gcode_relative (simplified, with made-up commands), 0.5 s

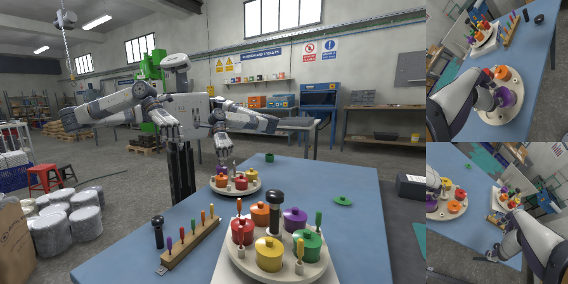R 499 -220 238, 0 0 -100, 91 42 0, 47, tips 15 4 124, 15 89 125, 6 43 74, -10 40 66, -22 39 60. L 447 11 106, 0 1 -100, -96 26 0, 4, tips 15 -32 124, 16 -57 126, 7 -45 63, -10 -43 56, -22 -42 51. Base. Camera 1217 -420 416, -87 44 -23, 47 88 -5

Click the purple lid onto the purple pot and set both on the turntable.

T1 G91 G1 X0.0 Y0.0 Z0.0 A0.0 B0.0 C0.0 S47.3
T2 G91 G1 X1.9 Y-3.7 Z-5.5 A0.0 B-1.6 C-0.1 S0.0
